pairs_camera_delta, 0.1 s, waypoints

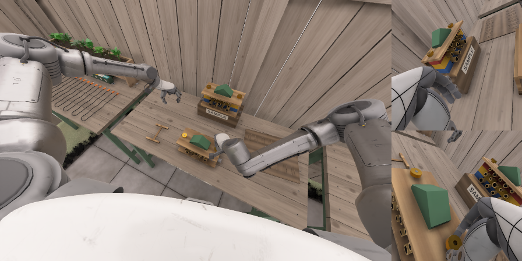R 115 98 700, -1 56 83, -12 -83 55, 11, tips 16 32 133, 16 70 135, 7 49 67, -11 46 60. L -147 -179 802, 0 55 83, -95 26 -16, 59, tips 12 -13 134, 26 -88 135, 7 -88 135, -11 -44 72. Base. Camera 769, 0 -55 -83

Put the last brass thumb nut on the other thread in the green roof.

R: position x=+0 y=+0 z=+1 rotation rx=+0.0 ry=+6.8 rz=+9.1 grip=-11 thumb thumb_x=+4 thumb_y=+19 thumb_z=-6 index index_x=+3 index_y=-20 index_z=-7 middle middle_x=+0 middle_y=-1 middle_z=+1 ring ring_x=+0 ring_y=-1 ring_z=+1 | L: position x=+1 y=+0 z=+0 grip=-1 thumb thumb_x=+0 thumb_y=+0 thumb_z=+0 index index_x=+0 index_y=+0 index_z=+0 ring ring_x=+0 ring_y=+0 ring_z=+0 | base forward=+0 left=+0 turn_left=+0.0
